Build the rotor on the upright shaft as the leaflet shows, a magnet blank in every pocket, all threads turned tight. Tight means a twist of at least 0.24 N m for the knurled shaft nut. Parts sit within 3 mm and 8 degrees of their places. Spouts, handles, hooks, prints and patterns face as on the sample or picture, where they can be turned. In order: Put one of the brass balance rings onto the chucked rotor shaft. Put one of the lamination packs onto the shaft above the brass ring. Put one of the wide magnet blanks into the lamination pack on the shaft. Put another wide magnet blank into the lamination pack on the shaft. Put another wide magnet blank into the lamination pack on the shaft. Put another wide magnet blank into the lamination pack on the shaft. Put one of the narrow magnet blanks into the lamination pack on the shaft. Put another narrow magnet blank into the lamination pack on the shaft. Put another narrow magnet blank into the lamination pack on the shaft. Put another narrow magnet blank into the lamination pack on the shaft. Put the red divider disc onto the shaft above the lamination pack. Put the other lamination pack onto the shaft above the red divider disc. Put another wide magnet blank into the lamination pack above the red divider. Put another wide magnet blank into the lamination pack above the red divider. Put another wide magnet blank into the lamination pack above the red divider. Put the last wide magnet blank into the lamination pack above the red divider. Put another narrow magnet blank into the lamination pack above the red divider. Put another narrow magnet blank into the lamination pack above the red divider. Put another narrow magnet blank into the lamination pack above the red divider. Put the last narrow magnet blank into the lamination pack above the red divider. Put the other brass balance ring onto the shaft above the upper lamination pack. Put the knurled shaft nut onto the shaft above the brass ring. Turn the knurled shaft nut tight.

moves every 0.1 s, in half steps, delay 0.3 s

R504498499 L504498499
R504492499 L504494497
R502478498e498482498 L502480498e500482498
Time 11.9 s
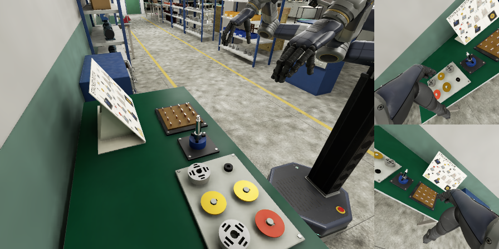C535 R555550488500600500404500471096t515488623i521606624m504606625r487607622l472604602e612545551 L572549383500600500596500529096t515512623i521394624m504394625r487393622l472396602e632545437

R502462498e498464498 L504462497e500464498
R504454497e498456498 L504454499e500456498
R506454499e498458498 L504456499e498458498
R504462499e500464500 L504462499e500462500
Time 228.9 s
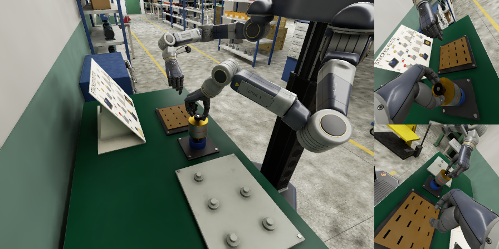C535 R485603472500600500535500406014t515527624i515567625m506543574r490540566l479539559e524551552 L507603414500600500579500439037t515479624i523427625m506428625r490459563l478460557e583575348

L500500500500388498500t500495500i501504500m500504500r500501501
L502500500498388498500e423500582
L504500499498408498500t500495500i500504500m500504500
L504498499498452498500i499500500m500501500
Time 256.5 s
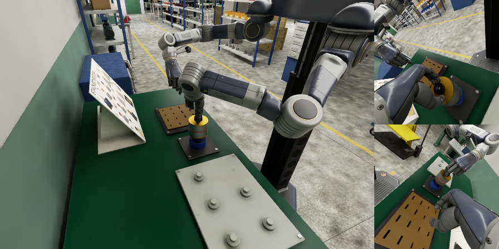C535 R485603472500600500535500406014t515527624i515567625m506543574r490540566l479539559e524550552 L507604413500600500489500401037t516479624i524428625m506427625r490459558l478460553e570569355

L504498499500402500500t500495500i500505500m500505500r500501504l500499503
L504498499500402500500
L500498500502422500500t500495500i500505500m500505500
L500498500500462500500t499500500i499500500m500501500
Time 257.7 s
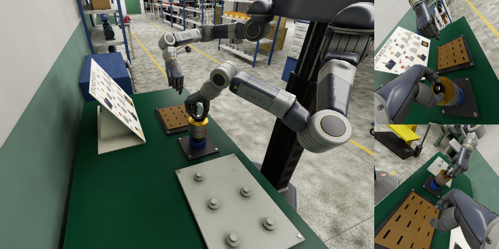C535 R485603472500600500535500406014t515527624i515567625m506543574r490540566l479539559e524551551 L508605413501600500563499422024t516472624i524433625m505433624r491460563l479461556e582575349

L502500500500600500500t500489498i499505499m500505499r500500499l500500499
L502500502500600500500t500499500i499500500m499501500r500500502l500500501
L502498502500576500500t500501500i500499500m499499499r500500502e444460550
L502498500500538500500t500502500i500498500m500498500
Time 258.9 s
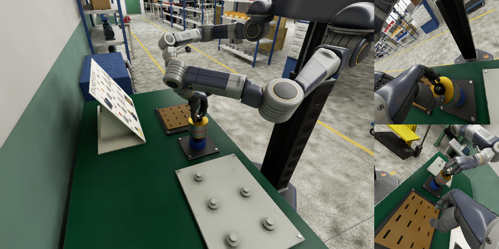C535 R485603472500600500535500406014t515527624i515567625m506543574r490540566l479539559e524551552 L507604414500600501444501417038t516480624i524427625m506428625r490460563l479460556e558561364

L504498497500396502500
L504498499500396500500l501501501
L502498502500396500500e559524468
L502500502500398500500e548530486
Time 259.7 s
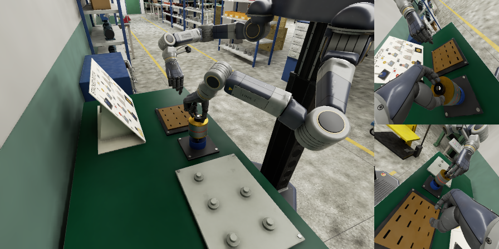C535 R485603472500600500535500406014t515527624i515567625m506543574r490540566l479539559e524551552 L507605413501600499563499422037t515480624i524428625m506428625r490460566l479461559e582574348

L502500500498396500500
L502500500498394500500e434500556
L502500500498394500500t500497500i500503500m500502501e425490561
L502500500498408498500t500489500i500511500m500510500
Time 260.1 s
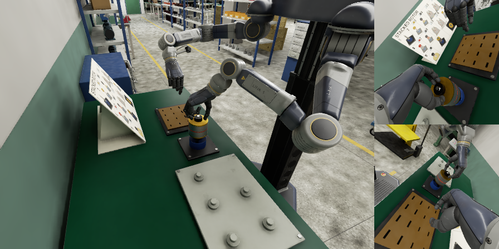C535 R485603472500600500535500406014t515527624i515567625m506543574r490540566l479539559e524550551 L507605414501600501599499486037t515480624i524428625m506428625r490460566l479461559e581581353

L502498500498426498500t500492498i500504499m500503499r500500499
L502500500498436498500t502478493i499510497m500510496r500500497l500500498e449464535
L504500499498450498500t505463485i497516494m499517492e448426503
L503498495498474500500t506460482i497520493m499521491r500500497l501500497
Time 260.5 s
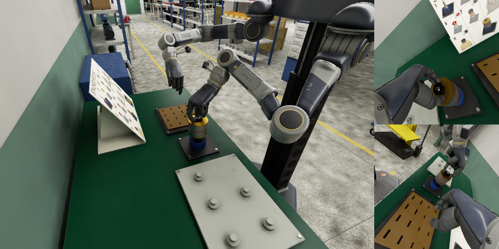C535 R485603472500600500535500406014t515527624i515567625m506543574r490540566l479539559e524551551 L507605414500600501586500551034t516478624i524430625m506429625r490460566l479461559e568581366

L501498496t506460482i497521493m499521491r500500497
Lt506459481r500500497l501499498
Lr500500497l500500498
Lt506459480r500500497l500500498
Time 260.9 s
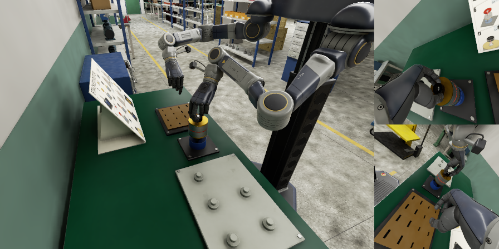C535 R485603472500600500535500406014t515527624i515567625m506543574r490540566l479539559e524551552 L507605414500600500558500582024t515472624i524434625m505433625r490460563l479461557e559572370

L504498497500516500500e503482479
L504498497500548500500r500499497l500499498
L501498496500574500500e539480431
L501498496500586498500
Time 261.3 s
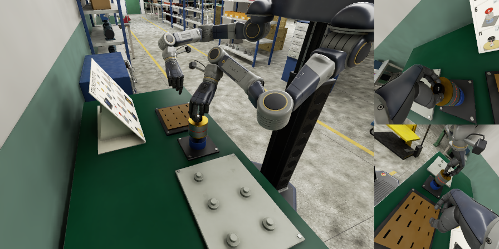C535 R485603472500600500535500406014t515527624i515567625m506543574r490540566l479539559e524551552 L507605414500600500557500582023t515472624i524434625m504434624r490460560l479461554e559572370

L502498498500588500500t503459480i497521492r500499499l500499499
L502498498500586500500
L502498498500586500500
L502498498502588500500r499499499l500499499
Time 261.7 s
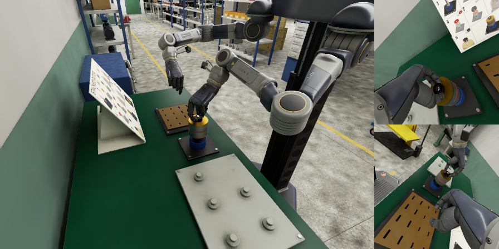C535 R485603472500600500535500406014t515527624i515567625m506543574r490540566l479539559e524551551 L507605414501600500588499547023t517472624i524434625m504434624r490459557l479460552e566568357

L500498498502580502500
L500498498502564502500
L500498498500552502500e514486486
L500498498500548502500t501460481r500499500
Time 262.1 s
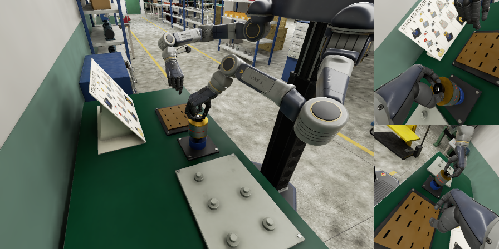C535 R485603472500600500535500406014t515527624i515567625m506543574r490540566l479539559e524551551 L508605414502600499599498485023t517472624i523434625m504434624r490458556l478459551e578566346

L500498498500548502500
L500498498502548502500
L500498498502548502500
L500498498500548500500
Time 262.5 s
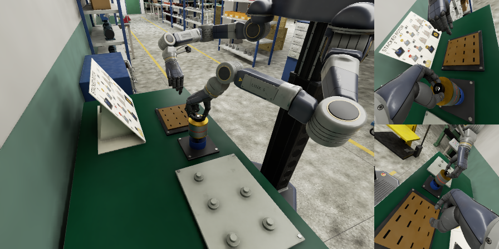C535 R485603472500600500535500406014t515527624i515567625m506543574r490540566l479539559e524551551 L508605414501600499584499446023t517472624i523434625m504434624r490457556l478458551e582564343

L500498498500548500500
L500498500500548502500t500460481m502518492e480498512
L500498500500548502500
L500498500500550502500
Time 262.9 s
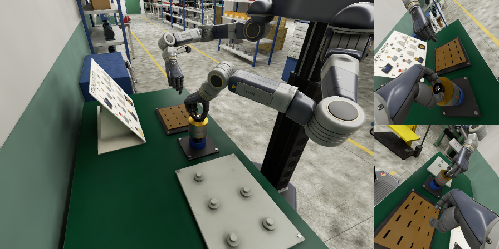C535 R485603472500600500535500406014t515527624i515567625m506543574r490540566l479539559e524551551 L508605414501600500561499420023t517472624i523434625m504434624r490457556l478458551e581564344

L502498500500548500500t497459480
L502498500502548500500
L502498500502548500500e466488524
L504498499500548500500t494459480
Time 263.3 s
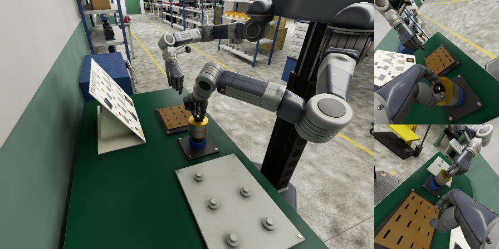C535 R485603472500600500535500406014t515527624i515567625m506543574r490540566l479539559e524551551 L507605414500600499530499404024t520473624i523434625m506434624r490457556l478458551e576564347

L504498499500550500500
L504498499500550500500t490460480i498523491
L504498499500540502500
L504498499500522502500
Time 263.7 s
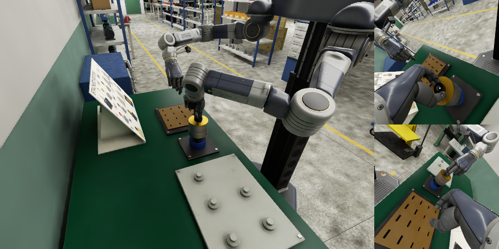C535 R485603472500600500535500406014t515527624i515567625m506543574r490540566l479539559e524550552 L507605413501600500496500400023t523472624i522433625m506435624r490457556l478458551e569562351

Lt486461480
hold
hold
hold
